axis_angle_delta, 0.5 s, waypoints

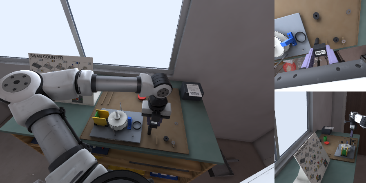R 498 -200 122, 1 -1 -100, -46 -89 0, 35. Base. Head -20 43. Camera 247 -28 596, 68 -25 -69, -34 -94 0

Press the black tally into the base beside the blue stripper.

position: 1.9 9.5 -4.4; rotation: -0.04 0.35 -0.94 0.5; gripper: 0.0
base: 0.0 0.0 0.0
head: -0.1 0.0
